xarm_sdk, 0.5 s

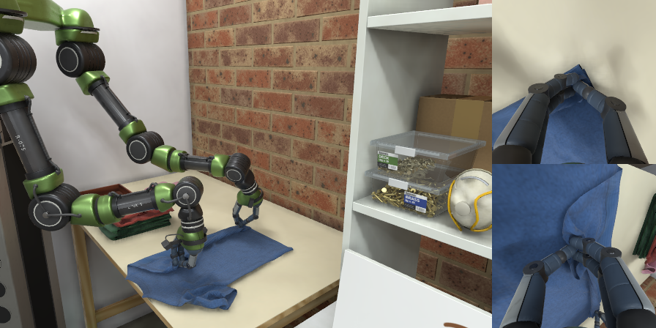R 464 -166 34, -37 39 -85, -58 62 53, 0, tips 0 -6 144, 12 3 146, -12 3 147. L 640 105 31, -25 27 -93, 97 13 -22, 0, tips 0 7 144, 12 -2 146, -12 -4 146. Base. Camera 653 -1106 587, 0 96 -27, 100 0 0
right.set_servo_cartesian([464.1, -165.9, 33.8, 147.9, 0.0, -136.6])
right.set_gripper_position(0)
right.move_thumb(0.0, -5.8, 144.4)
right.move_index(11.5, 2.8, 145.6)
right.move_middle(-11.5, 2.6, 146.7)
left.set_servo_cartesian([639.9, 105.0, 31.2, -166.5, -17.0, 93.5])
left.set_gripper_position(0)
left.move_thumb(0.0, 7.1, 144.5)
left.move_index(11.5, -1.6, 146.2)
left.move_middle(-11.5, -3.8, 146.3)
base.move(0.0, 0.0, 0.0)

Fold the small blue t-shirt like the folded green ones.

right.set_servo_cartesian([472.3, -174.0, 34.2, 147.9, 0.0, -136.6])
right.set_gripper_position(4)
right.move_thumb(0.0, 23.7, 124.8)
right.move_index(11.5, -19.2, 132.5)
right.move_middle(-11.5, -22.6, 131.2)
left.set_servo_cartesian([640.4, 104.9, 30.8, -166.5, -17.0, 93.5])
left.move_thumb(0.0, -23.1, 124.5)
left.move_index(11.5, 22.5, 131.4)
left.move_middle(-11.5, 19.7, 132.0)
